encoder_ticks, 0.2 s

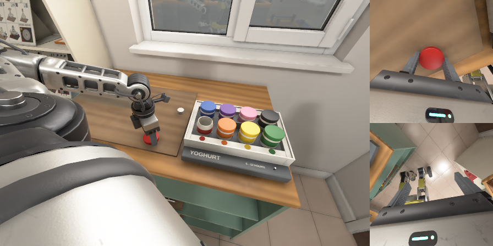R joints 150 70 -120 122 -60 102 -129, 310 -290 285, 0 0 -100, 0 -100 0, 110. L joints 75 102 -99 131 -104 71 17, 248 395 24, 0 0 -100, -24 -97 0, 57. Torso joints 391. Base. Head 46 45. Camera 97 58 446, 49 50 -71, 72 -70 0
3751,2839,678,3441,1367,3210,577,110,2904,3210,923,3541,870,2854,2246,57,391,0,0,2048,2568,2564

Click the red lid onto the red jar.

3751,2840,678,3441,1367,3210,577,110,2916,3220,951,3550,896,2885,2238,46,391,0,0,2048,2568,2564
